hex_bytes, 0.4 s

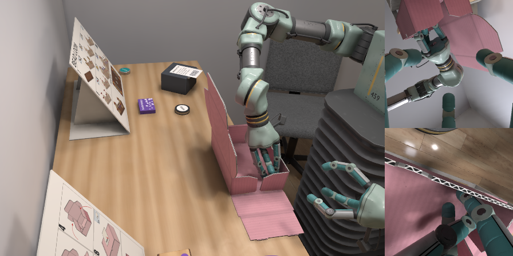R 245 645 734, 31 93 -18, 11 -23 -97, 30, tips 0 34 130, 12 12 155, -15 8 155. L 323 544 565, -70 18 69, -67 17 -72, 73, tips 0 45 147, 38 -22 146, -38 -22 146. Base. Camera 675, 2 57 82, 100 -4 0

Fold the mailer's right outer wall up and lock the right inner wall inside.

70C65B71C807633769CAA8008008008008008008008008008D083B8127577E17DD7C8800800800800800800800800800800800800
